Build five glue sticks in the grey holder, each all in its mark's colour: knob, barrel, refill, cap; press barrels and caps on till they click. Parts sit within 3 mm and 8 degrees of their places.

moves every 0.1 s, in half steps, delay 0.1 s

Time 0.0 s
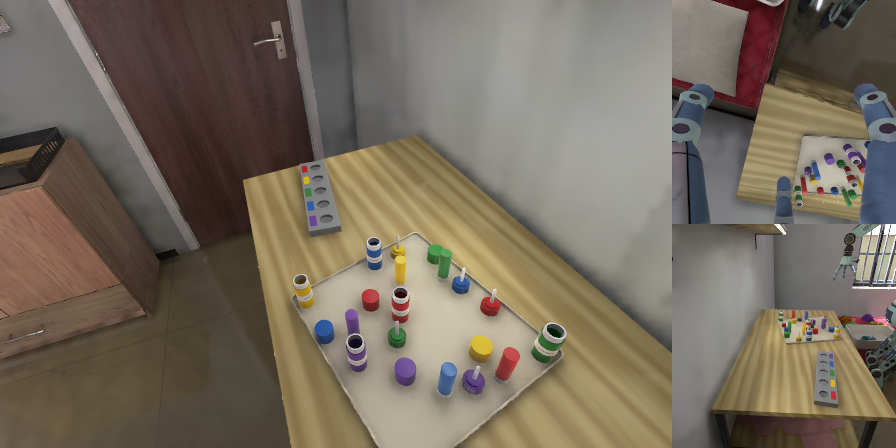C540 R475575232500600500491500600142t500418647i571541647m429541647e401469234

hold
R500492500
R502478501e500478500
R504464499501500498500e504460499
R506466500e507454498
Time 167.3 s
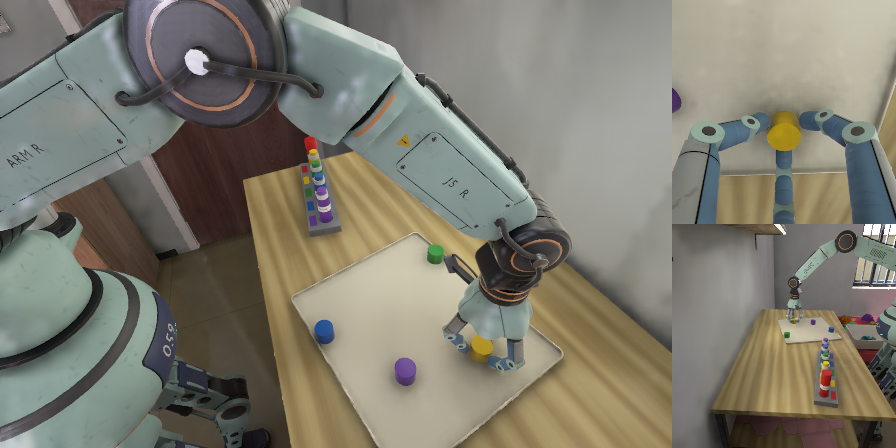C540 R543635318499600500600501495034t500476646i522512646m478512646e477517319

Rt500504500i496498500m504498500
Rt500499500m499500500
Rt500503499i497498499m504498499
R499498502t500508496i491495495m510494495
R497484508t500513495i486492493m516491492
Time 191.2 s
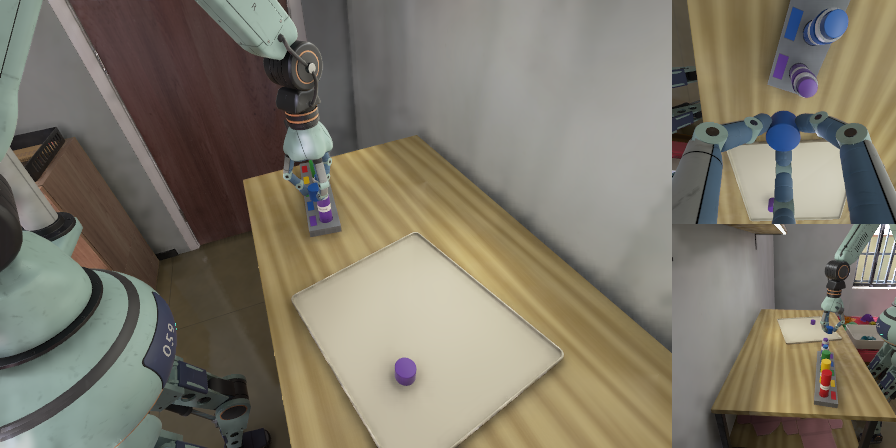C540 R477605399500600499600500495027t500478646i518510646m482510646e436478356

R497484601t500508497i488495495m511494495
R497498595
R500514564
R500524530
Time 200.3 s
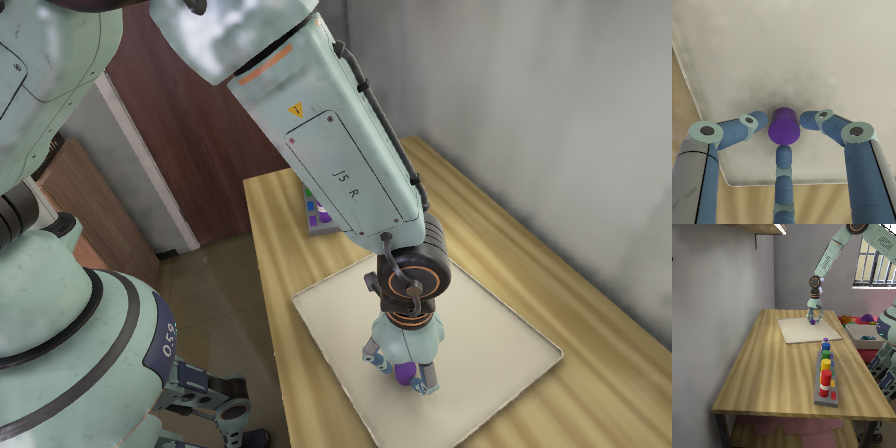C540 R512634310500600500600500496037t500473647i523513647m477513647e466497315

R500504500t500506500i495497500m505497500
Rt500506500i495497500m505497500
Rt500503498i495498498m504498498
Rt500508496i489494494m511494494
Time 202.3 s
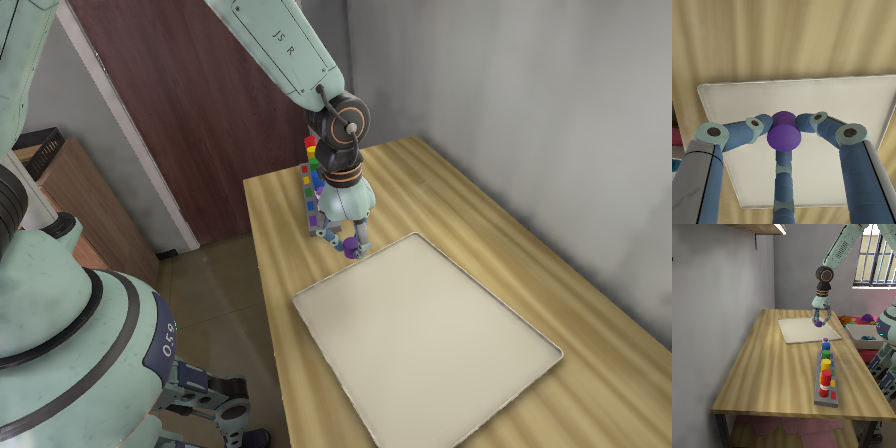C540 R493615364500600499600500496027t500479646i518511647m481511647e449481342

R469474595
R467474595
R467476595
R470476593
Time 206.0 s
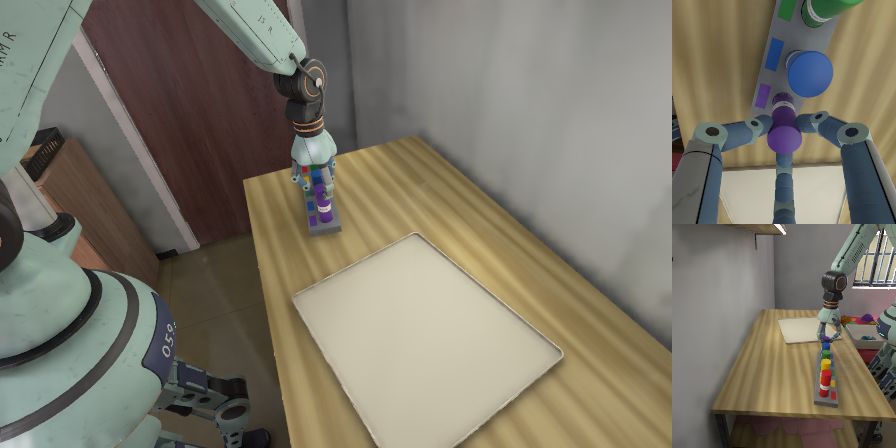C540 R479615407501600501600499495026t500479645i519510645m482511645e440487365

Rt500512495
R500496500t500513495
Ri483491492
hold
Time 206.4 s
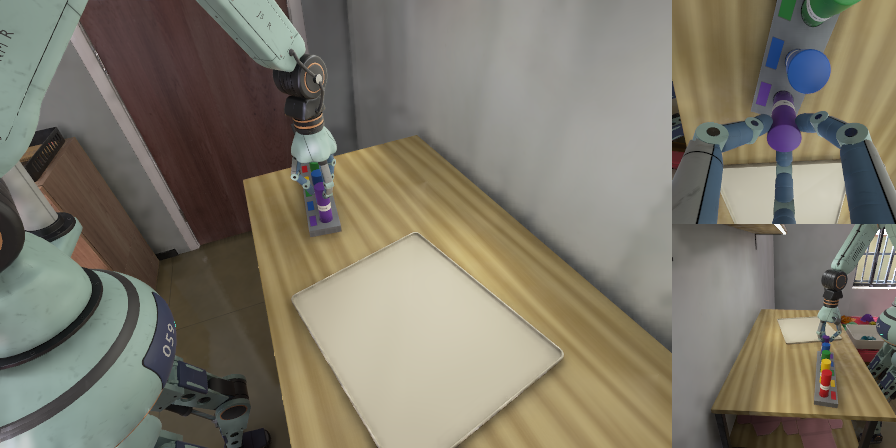C540 R479614407501600501600499495027t500479646i519510646m482511646e440486364

hold
R500506500
R500512500t500509496i487492494m513492494
R500510500t500503499i496497498m505497498
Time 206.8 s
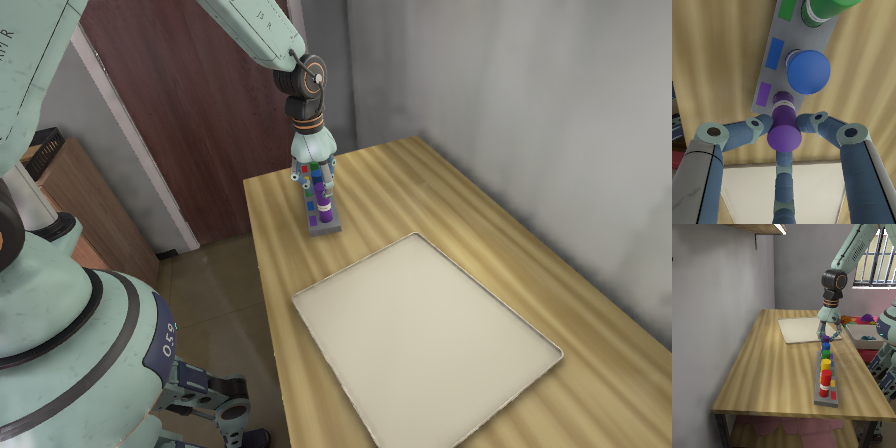C540 R479614407501600501600499495027t500479646i519511646m481511646e440486365

Rt500499500i501501500m499501500
Rt500497500i503502500m497502500
Rt500495500i504503500m496503500
Rt500492500i507504500m493504500
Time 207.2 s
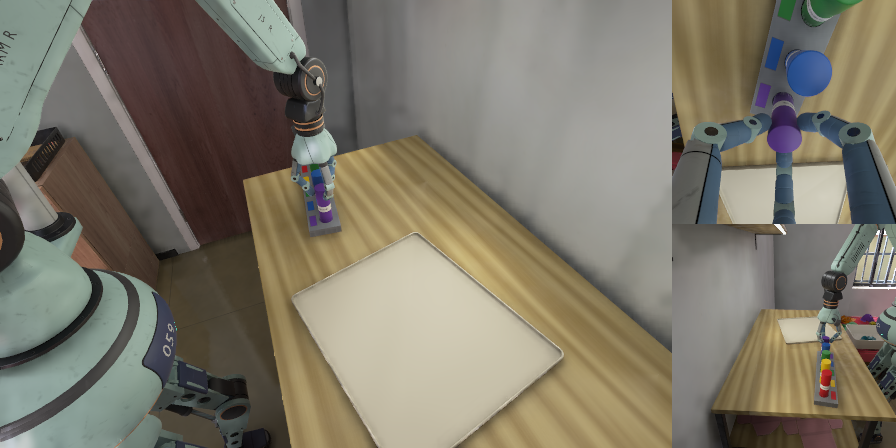C540 R479615407501600501600499495032t500476646i521512646m479512646e440486365

Ri505503500m495503500
Rt500497500m497501500
hold
hold
R500484500m499500500
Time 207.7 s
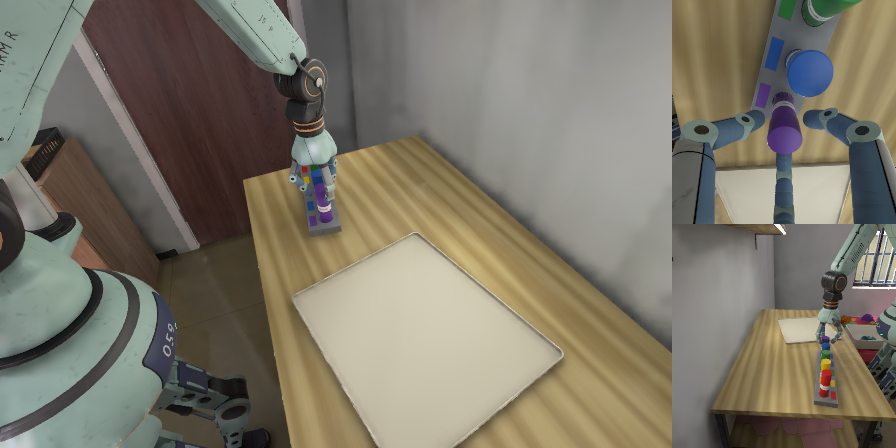C540 R479615407501600501600499495045t500470646i526515646m474515646e440487365

R498462499t500499500
R493438495
R489424490
R475424474
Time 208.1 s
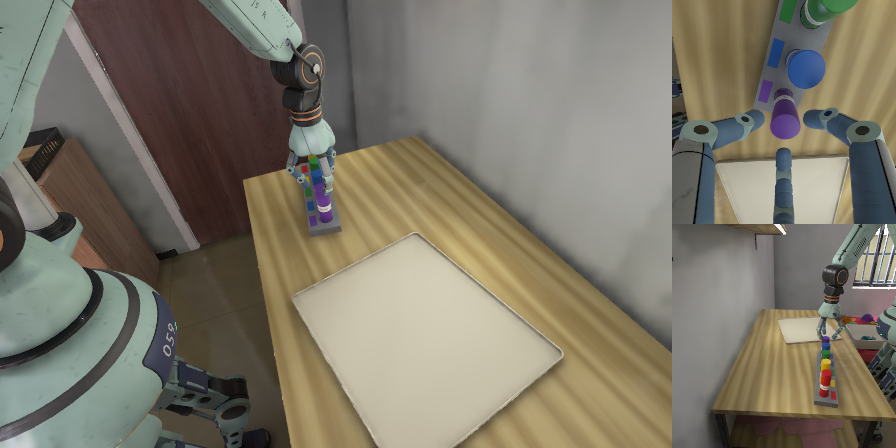C540 R478610407501600501600499495045t500469646i526515646m473515646e437482362

R459430460
R446442448
R442450444
R442456444
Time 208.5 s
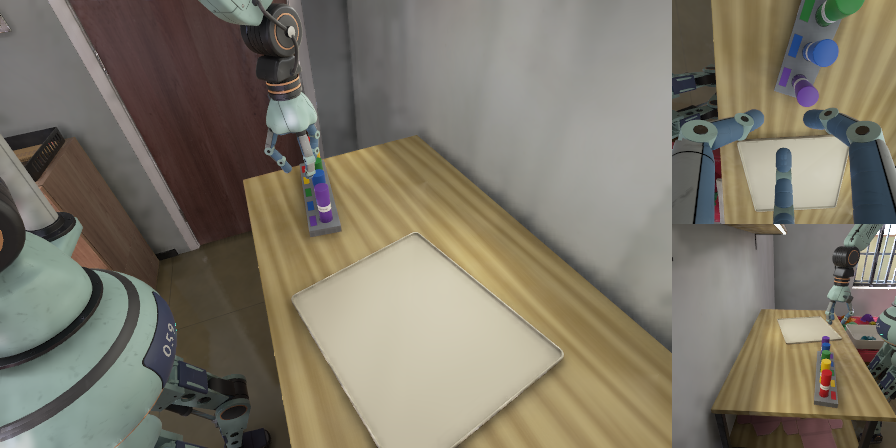C540 R472594400502600501600498495046t500469646i527515646m473515646e426470351

R447462447
R459472460
R473484475
R487492489
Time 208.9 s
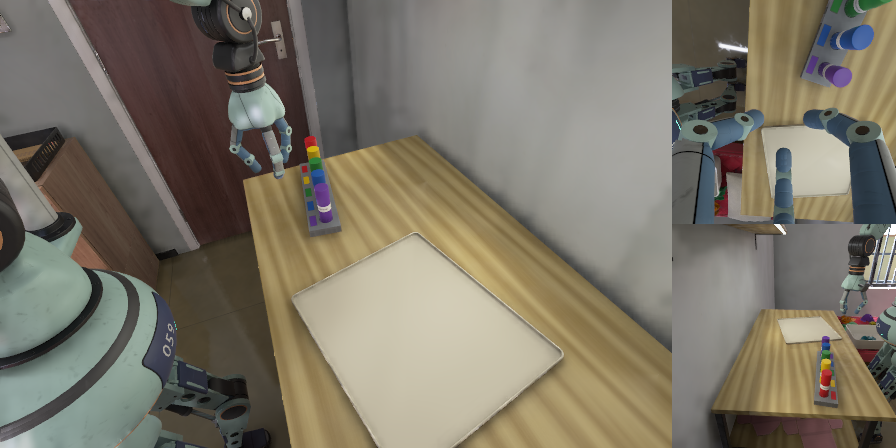C540 R459584387502600501600498495046t500469646i527515646m473515646e415462340

hold
hold
hold
hold
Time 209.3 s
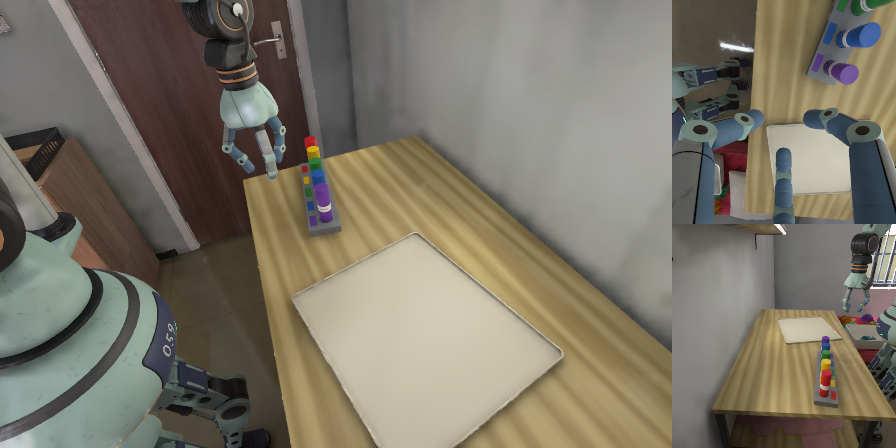C540 R457583386501600501600499495046t500469646i527515646m473515646e414461338

hold
hold
hold
hold
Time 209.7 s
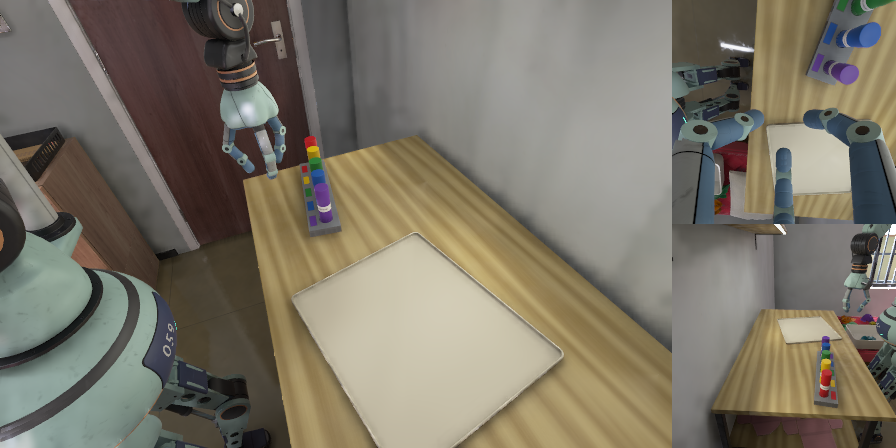C540 R457583386501600501600499495046t500469646i527515646m473515646e414461338

hold
hold
hold
hold
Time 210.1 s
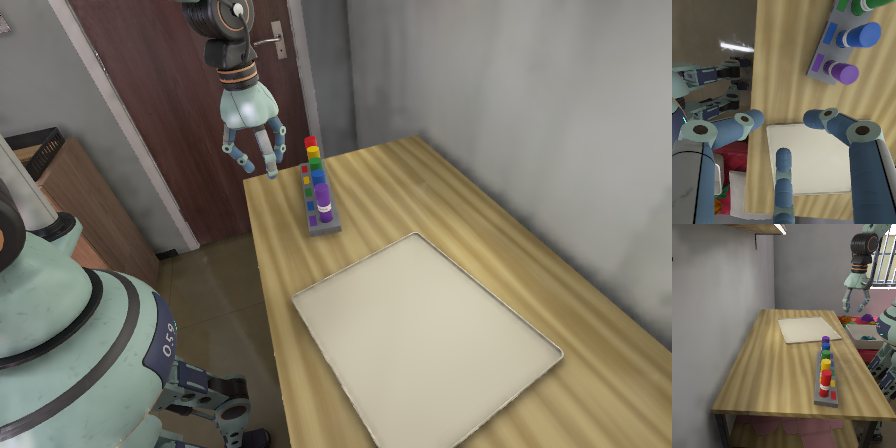C540 R457583386501600501600499495046t500469646i527515646m473515646e414461338

done
